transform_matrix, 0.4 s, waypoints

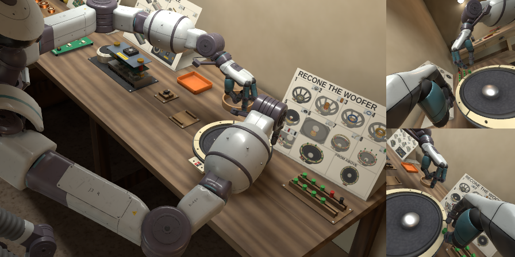R 855 -165 169, 5 7 -100, 70 71 9, 21, tips 22 35 153, 34 77 154, 9 77 154. L 857 40 166, 11 -32 -94, -57 75 -33, 0, tips 29 -55 100, 26 -60 154, 8 -55 93. Base. Camera 215 -1285 1172, 26 75 -60, 95 -30 3
right matrix: -0.710 0.703 0.053 0.855 0.704 0.706 0.075 -0.165 0.015 0.090 -0.996 0.169; gripper: 0.021; thumb: 0.022 0.035 0.153; index: 0.034 0.077 0.154; middle: 0.009 0.077 0.154
left matrix: -0.812 -0.573 0.113 0.857 -0.575 0.751 -0.324 0.040 0.101 -0.328 -0.939 0.166; gripper: 0.000; thumb: 0.029 -0.055 0.100; index: 0.026 -0.060 0.154; middle: 0.008 -0.055 0.093
base: 0.000 0.000 0.000

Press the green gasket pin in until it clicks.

right matrix: -0.483 0.873 0.062 0.940 0.875 0.482 0.040 -0.275 0.005 0.074 -0.997 0.173; gripper: 0.018; thumb: 0.022 0.038 0.153; index: 0.034 0.076 0.154
left matrix: -0.812 -0.573 0.113 0.858 -0.575 0.751 -0.324 -0.087 0.100 -0.328 -0.939 0.165; thumb: 0.030 -0.055 0.100; index: 0.025 -0.059 0.153; middle: 0.008 -0.054 0.093
